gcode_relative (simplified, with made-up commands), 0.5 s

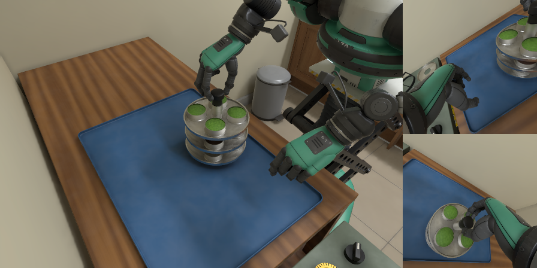R 531 -11 1026, -1 0 -100, 100 -9 -1, 29, tips 16 24 125, 24 68 125, 6 68 125, -10 43 56, -22 42 51. L 471 203 934, -1 -25 -97, -100 0 1, 31, tips 15 -15 124, 15 -79 125, 6 -43 74, -9 -40 66, -21 -39 60. Camera 814 461 1410, -32 -64 -69, -89 45 -1

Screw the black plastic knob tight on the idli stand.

T1 G91 G1 X-0.5 Y-0.4 Z-0.5 A0.6 B0.1 C30.1 S33.0
T1 M100 (thumb) -0.1 -8.2 0.6
T1 M100 (index) 0.0 6.0 0.2
T1 M100 (middle) 0.1 6.0 0.2
T1 M100 (little) -1.2 -0.4 0.5
T2 G91 G1 X0.0 Y-0.2 Z0.0 A0.0 B0.0 C0.0 S31.6
